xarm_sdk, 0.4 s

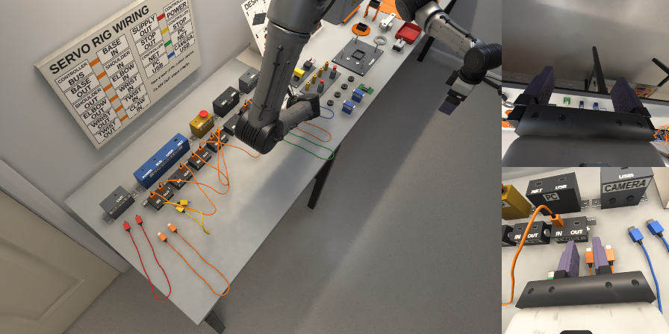R -116 -107 834, -87 -8 -48, -10 100 0, 25. L 402 198 944, 0 0 -100, 0 -100 0, 94. Base. Camera 340 -798 1760, -32 40 -86, 79 62 0
right.set_servo_cartesian([-116.1, -107.0, 834.4, 179.7, -61.3, -174.2])
right.set_gripper_position(224)
left.set_servo_cartesian([402.4, 197.7, 943.9, -180.0, 0.0, 0.0])
left.set_gripper_position(850)
base.move(0.0, 0.0, 0.0)

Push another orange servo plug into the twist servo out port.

right.set_servo_cartesian([-115.4, -106.7, 804.5, 179.8, -61.9, -174.3])
left.set_servo_cartesian([402.8, 197.5, 943.7, -180.0, 0.0, 0.0])
base.move(0.0, -0.2, 0.0)
